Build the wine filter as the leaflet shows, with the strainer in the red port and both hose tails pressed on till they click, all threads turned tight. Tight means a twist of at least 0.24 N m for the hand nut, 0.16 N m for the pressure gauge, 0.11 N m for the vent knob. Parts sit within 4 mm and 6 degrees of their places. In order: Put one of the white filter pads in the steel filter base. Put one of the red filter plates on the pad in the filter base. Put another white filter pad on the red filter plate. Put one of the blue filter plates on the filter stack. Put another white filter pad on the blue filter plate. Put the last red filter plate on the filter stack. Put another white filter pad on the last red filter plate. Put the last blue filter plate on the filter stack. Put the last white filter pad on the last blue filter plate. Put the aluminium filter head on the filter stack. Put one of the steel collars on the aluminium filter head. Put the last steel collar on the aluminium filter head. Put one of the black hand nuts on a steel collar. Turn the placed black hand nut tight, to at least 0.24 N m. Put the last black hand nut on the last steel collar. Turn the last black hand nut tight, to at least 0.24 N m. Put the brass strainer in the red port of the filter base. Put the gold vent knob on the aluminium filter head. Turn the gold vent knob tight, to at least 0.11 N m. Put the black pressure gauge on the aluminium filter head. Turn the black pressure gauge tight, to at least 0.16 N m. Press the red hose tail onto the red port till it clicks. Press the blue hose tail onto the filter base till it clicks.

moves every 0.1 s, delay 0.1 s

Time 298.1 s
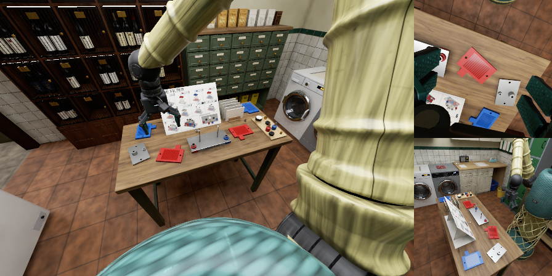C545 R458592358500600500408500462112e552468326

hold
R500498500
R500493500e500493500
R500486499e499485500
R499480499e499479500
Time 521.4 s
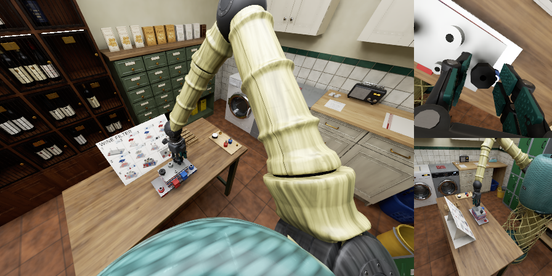C545 R464667375501600500543500590044e523506360

R501500500500442500500e531520518
R500500500499443500500
R500500499499444500500e526521514
R500500500500445500500
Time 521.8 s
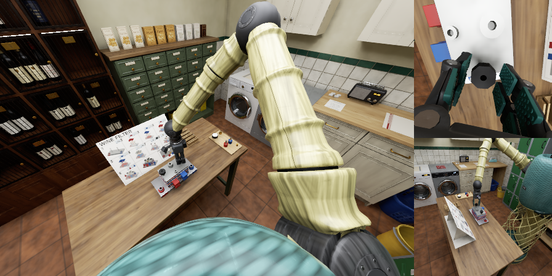C545 R464667375501600500460501592044e537515368

R499500499500446500500
R499500500500447501500e517516509
R500501500499447501500
R500500500500447500500
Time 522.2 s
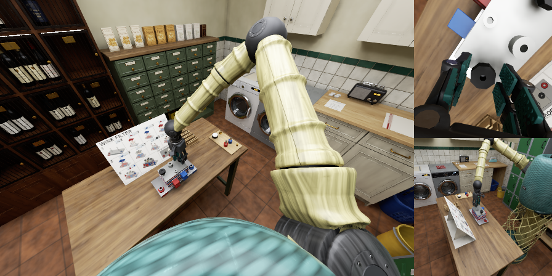C545 R464667375501600500406501534044e546522373

R500500500500447500500
R500500499500447500500e511512505
R500500499500447500500e514516506
R499500499500451500481
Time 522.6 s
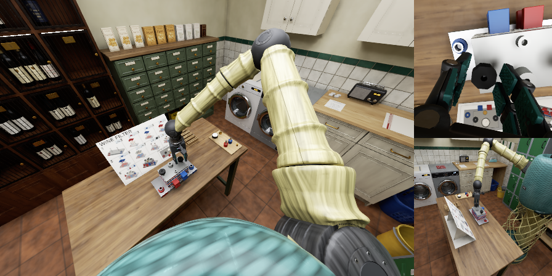C545 R464667375501600500410501457044e552529376

R500500501500469500500
hold
hold
R500500500500504500500
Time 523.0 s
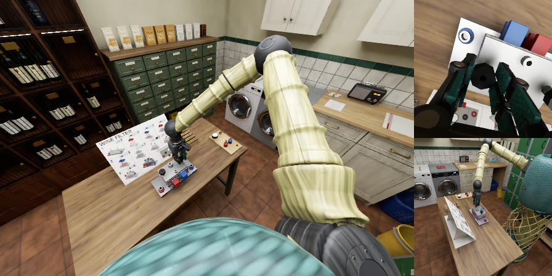C545 R464667375501600500432500427031e556533377

R500500500500522500500e491489496
R500500500500542500490
R500500500500552500500
R500500500500554500500
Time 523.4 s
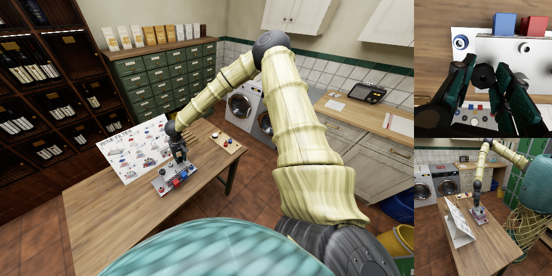C545 R464667376500600500408500461031e553530376

R500500500500553499500e483483493
R500500500500553499500
R500500500500553499500
R500500500500553499500
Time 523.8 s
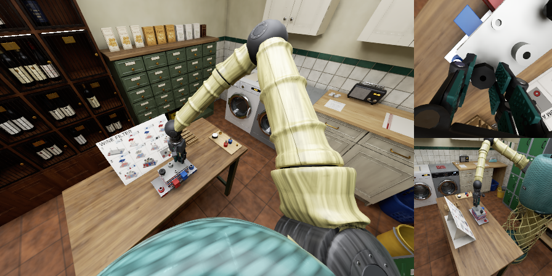C545 R464667376500600500407500538031e547524374

R500500500500554499500
R500500500500555499500e475481488
R500500500500556499500
R500500500500556499500
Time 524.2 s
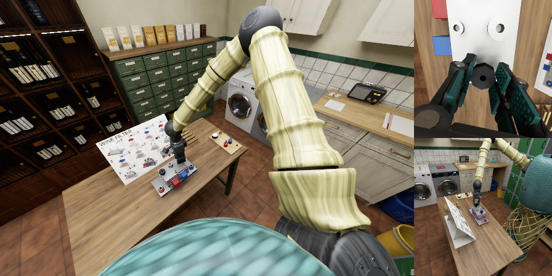C545 R463667375500600500464500593031e539517370

R500500500500556499500e470481484
R500500500500556499500
R500500500500556499500e466483481
R500500500499556499500
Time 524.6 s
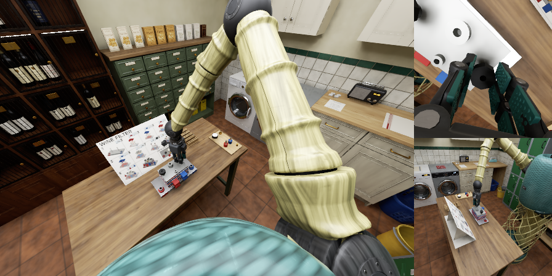C545 R464667376500600500545500589031e528509363

R500500500499556499500e466486480
R500500500500555499500
R500500499500555499500
R500500499500556499500
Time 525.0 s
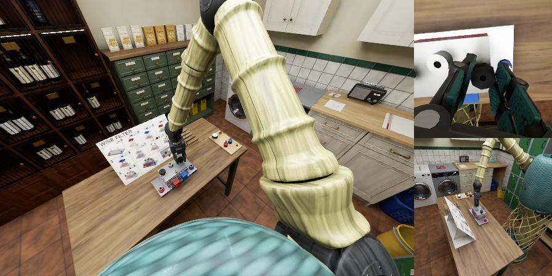C545 R464667376500600500596500527031e513502354

R500500500500541499500
R500500500500519499500
hold
hold
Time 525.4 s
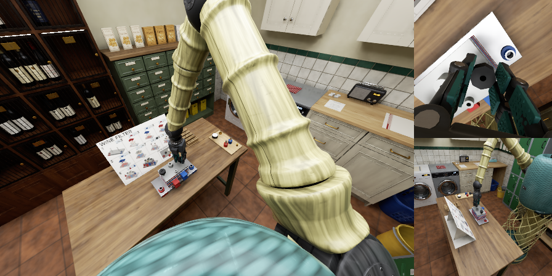C545 R464667376500600500598500479031e506500349

R500500500500500499513
hold
hold
hold
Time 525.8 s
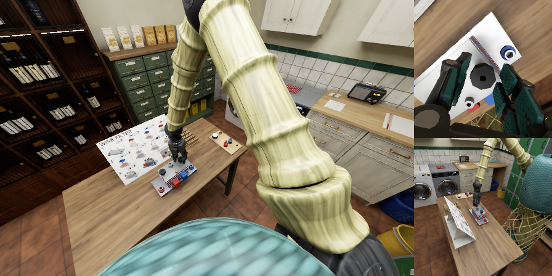C545 R464667376501600500598499479044e505500349

R500500499500494500500
R500500499500473500500e513503508
R500500499499452500500e524507516
R501500500499443500500
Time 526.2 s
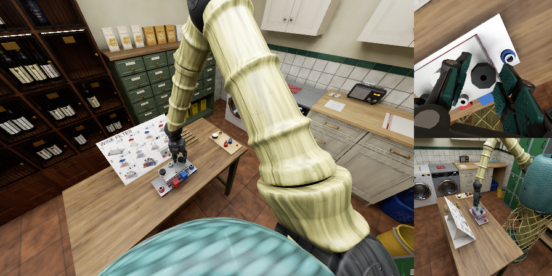C545 R464667375501600500600499506044e507500350

R501500501500442501500
R500500500500442501500e534514521
R499500499500442500500
R499499499500442500500e534518520
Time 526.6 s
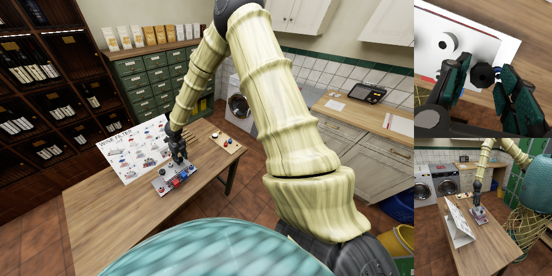C545 R464667375501600500560500580044e521505359

R499500500499442500500e532519519
R500500500499443500500
R500500500500444501500
R500500500500445501500e526519513
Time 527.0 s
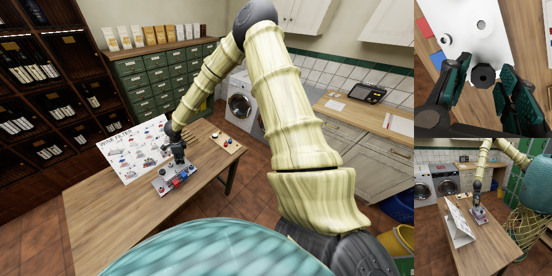C545 R464667375502600500478501598044e535514367

R500500500500445500500
R500500500500445500500e519517510
R500500499500446500500
R499500499500447500500
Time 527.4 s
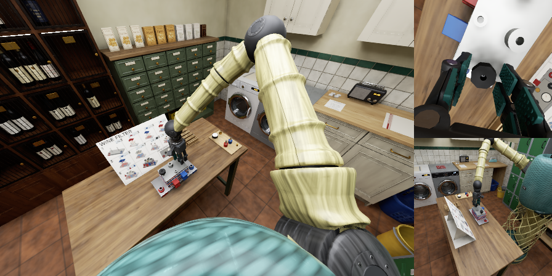C545 R464667375501600500414501550044e545522372

R500500500500447500500
R500500500499447500500e514514506
R499500500499447500500
R499500499500455500480e514517506
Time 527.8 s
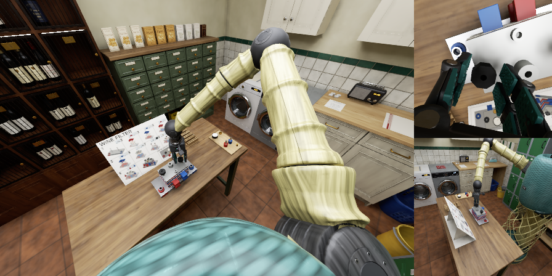C545 R464667375501600500404501474044e552528376

R500500500500476500500
R501500500500493500500
hold
R500500500500509500500e494493498
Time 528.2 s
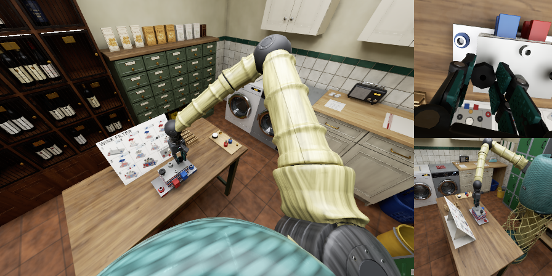C545 R464667375501600500417500445031e555533377

R500500500500529500500e487486495
R500501500500546500490
R500501500500553500500
R500501500500553500500
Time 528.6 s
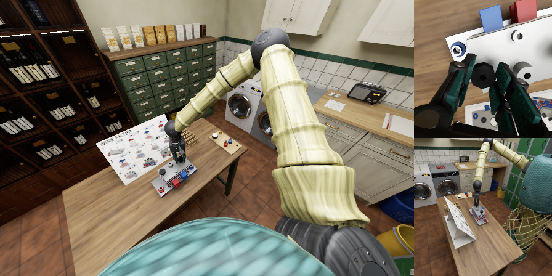C545 R464667376501600500401501489031e552528376

R500501499500553500500e483484492
R500501499500554499500
R500501499500555499500
R500501499500555499500
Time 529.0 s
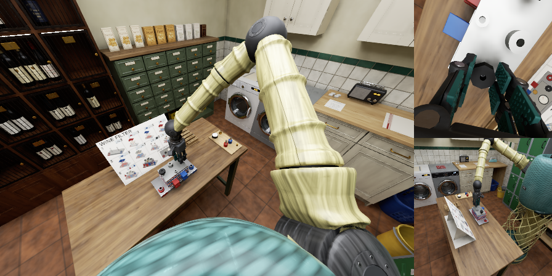C545 R464667376500600500423500564031e546522373

R500501499500556499500e475481488
R500501499500556499500
R500501499500556499500
R499501499500556499500e469481484
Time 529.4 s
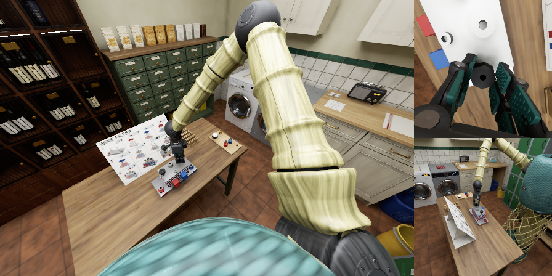C545 R464667376500600500495500600031e537514368

R499501499500556499500
R499501499500556499500e465482481
R499501500500556499500
R499501500500556499500e464486479
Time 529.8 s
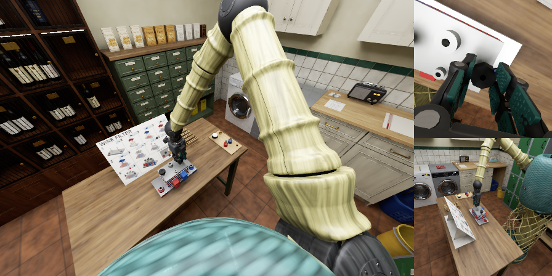C545 R464667375500600500570500571031e524507361

R499501500500557499500
R500501500500557499500e466490479
R500501500500557499500
R500501500500553499500
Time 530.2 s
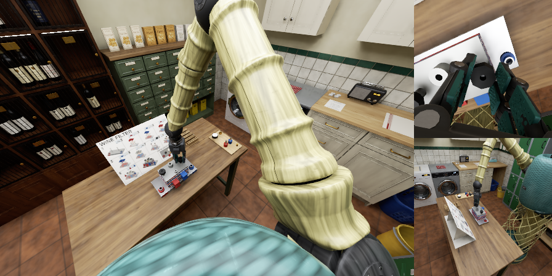C545 R464667375500600499600499496031e510501352

R500501500500534499500e479497487
hold
hold
hold
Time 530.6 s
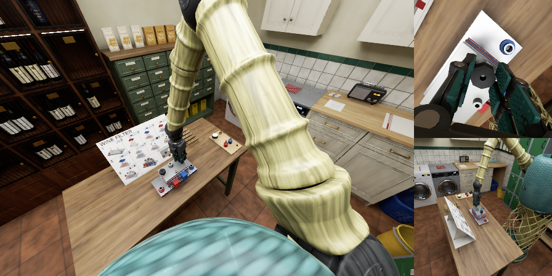C545 R464667375500600499591499458031e503500348

R500501500500502500505
hold
R500500500500501499510
R500498500500501500505
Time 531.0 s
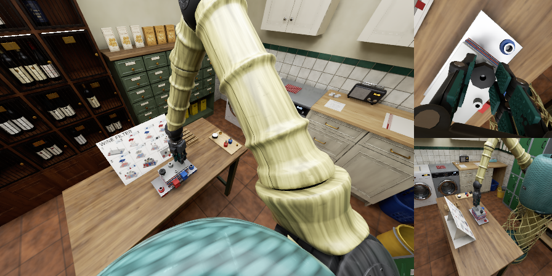C545 R464667375500600499590499457035e503500347

R499492500e510495501
R499484499500500500500e518491501
R504478501500500500505e527488503
R510474505e538488506
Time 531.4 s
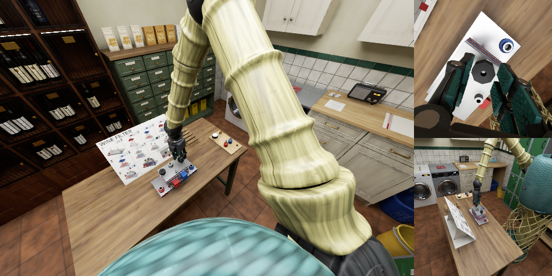C545 R464662375501600499590499457036e507497347

R521475512e553491512
R533480519500500500494e560495515
R544485525e559497512
R551487529e556497508
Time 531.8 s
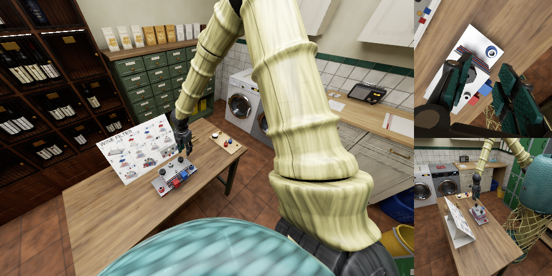C545 R475653381500600500590500457036e527493351

R554490530500500499495e554499506
R555492531500501499500e552502505
R555496532500502500500e549504503
R556498532500503500500e547506502
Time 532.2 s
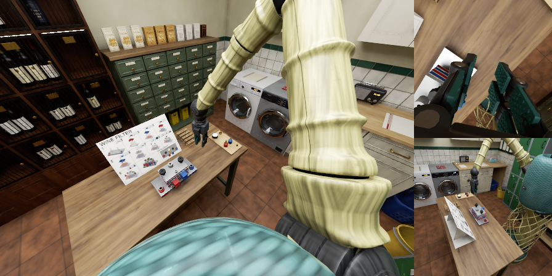C545 R498649395500600499590499456030e551493355

R556500531500503499496e545508502
R555500531500503499500e543510502
R553504531500503499500e539513503
R551512529500503499500e534517505
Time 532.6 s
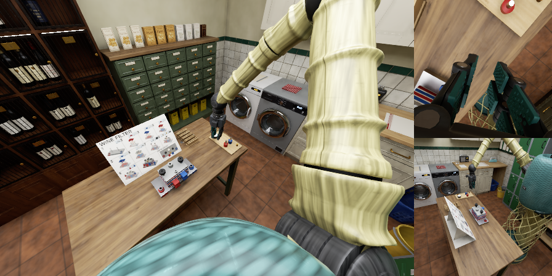C545 R522649408500600499588499452026e572497355

R548522527501503500500e527522509
R544532525501502500500
R541540524
R539544523501501499500
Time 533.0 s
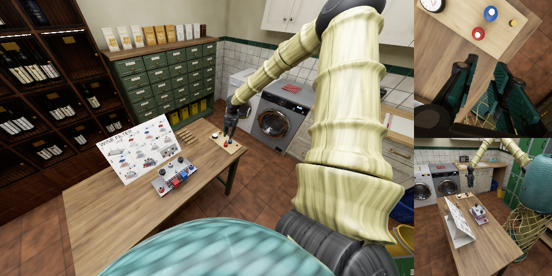C545 R542660420500600499586499449026e586507359

R537542521501502499500
R533538519
R526531515501501500500
R518522511
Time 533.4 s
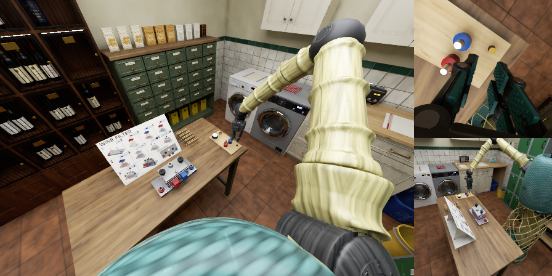C545 R558678428500600498585499447026e593523365

R510513506
R504505502
R501501501
hold
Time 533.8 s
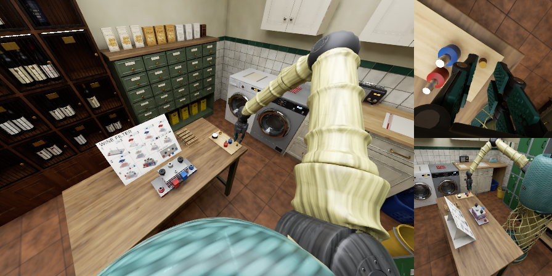C545 R562683431500600499585499447026e597529367

hold
hold
hold
R499499499
R498499498
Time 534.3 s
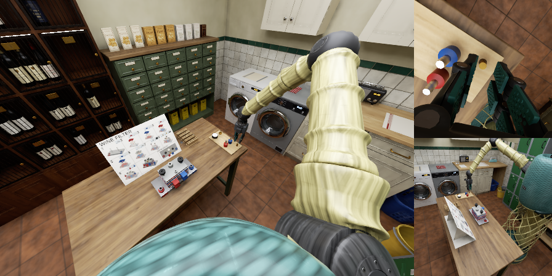C545 R562683431500600499585499447026e596529367

hold
hold
R500499500
hold
hold
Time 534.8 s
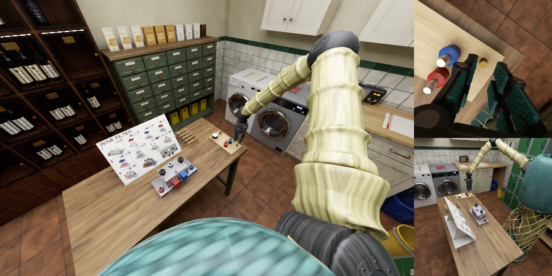C545 R562683431500600499585499447026e596529367

R499503499
R500508499e494505504
R500515500
R500519500
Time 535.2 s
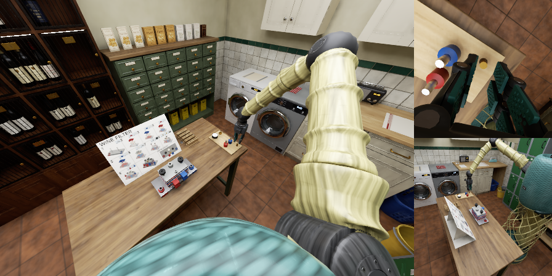C545 R562684431500600499585499447026e595530368

R500520500
R500517500
R500510499
R499504499
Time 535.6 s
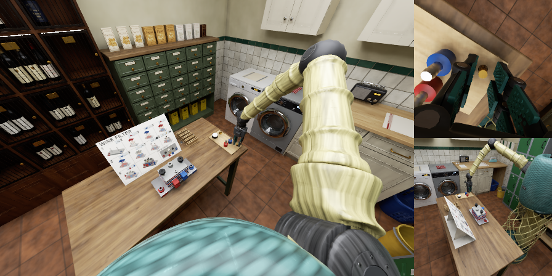C545 R562692431500600499585499447026e593535371

hold
hold
R500500499500500500474
hold
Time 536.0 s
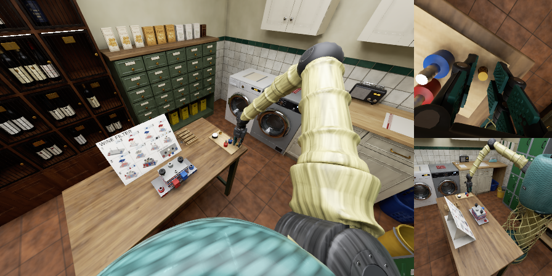C545 R562694431500600499585499447026e593536371

hold
R499499500
hold
hold
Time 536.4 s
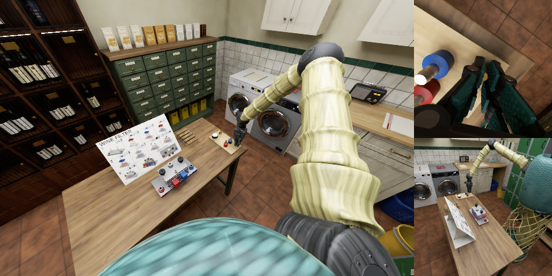C545 R562694431500600499585499447007e593536371

hold
R500496499
R499492499
R499486499
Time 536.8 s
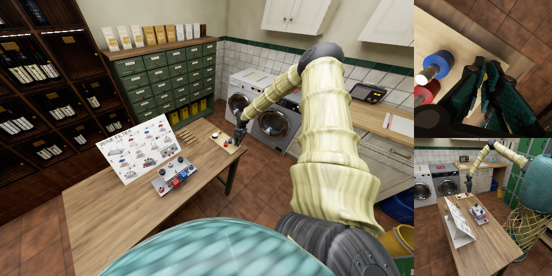C545 R562693431500600499585499447007e593536371

R498480499
R491473497500501500500
R483468494
R471464490500501499500e484469492
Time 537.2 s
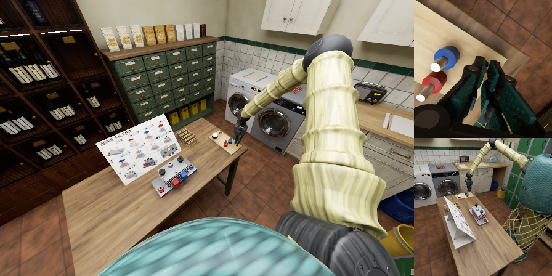C545 R561685430500600499584500446007e594530368

R461462487499502499500e476466492
R455461485499502500500e474466491
R452461484499502500500
R452462483500502500500
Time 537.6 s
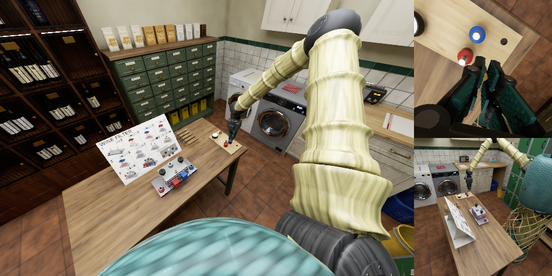C545 R546670425500600499583499444007e586516365

R452462483500502500500
R452463482499502500500
R451465481499502500500e473474487
R451473476499503501500e468476487
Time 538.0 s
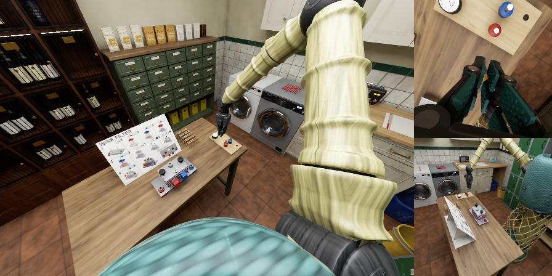C545 R526654418501600500581499442007e574503360

R451481471500503501500e466479489
R451489466500503500500e463482490
R451495462499503500500e459485490
R452499459499503500500
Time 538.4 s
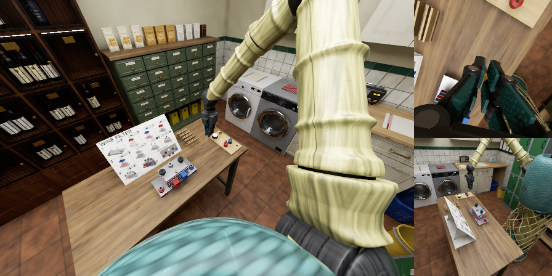C545 R505645406501600500579499438007e558493354

R451500459500503500500
R452500459500503500500e468495493
R451499459500504501500
R452500459499504501500
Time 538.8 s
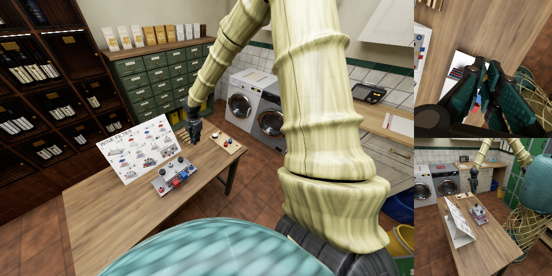C545 R484644389501600500576499435007e540488350

R451500459499503501500e467498492
R451500458500503501500e468500491
R452500459500503500500e462498486
R454502459499503500500e461501486
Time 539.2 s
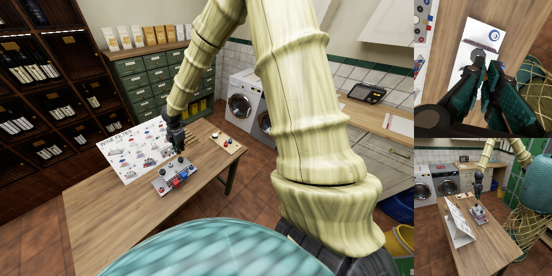C545 R463645371501600500572499431007e524487345

R456506458499503501500e466505491
R462515458500502501500e462508490
R470523459e456510486
R478531463e459516492
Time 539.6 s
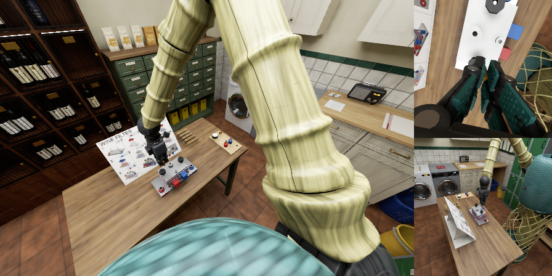C545 R445648354501600500569499428007e507488339

R485535471e466521499
R493538482
R497538492
R499535497
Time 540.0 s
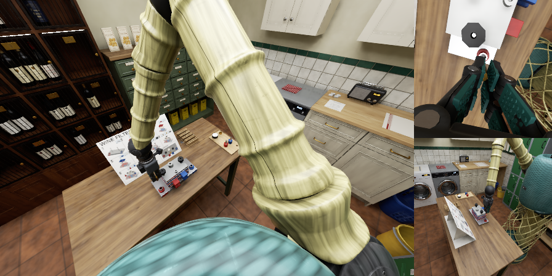C545 R438662341501600500569499428007e490497336

R499531499
R500523500
R501515500
R501508500
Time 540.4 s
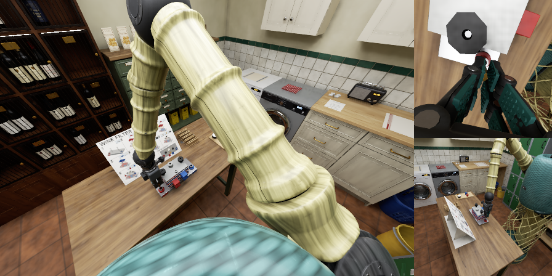C545 R437675340501600499569499428007e481506337

R501504500500501500500
hold
hold
hold
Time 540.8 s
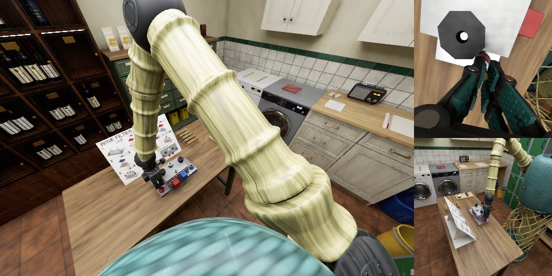C545 R437678340501600500569499427007e479508337

hold
hold
R500501500
hold
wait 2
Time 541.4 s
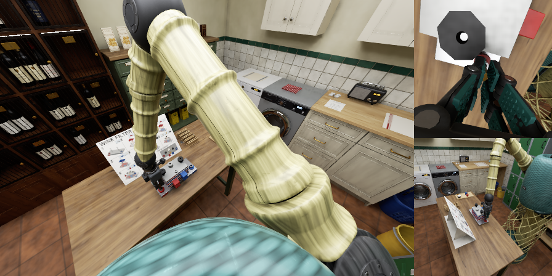C545 R438678340501600500569499427007e479508337

R500500500
R500502500
R500504500
R500506500
R499507500
R499507499
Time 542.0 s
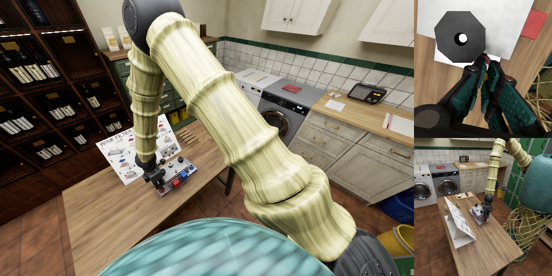C545 R438680341501600500569499427007e478509337

R500505499
R501503500
hold
hold
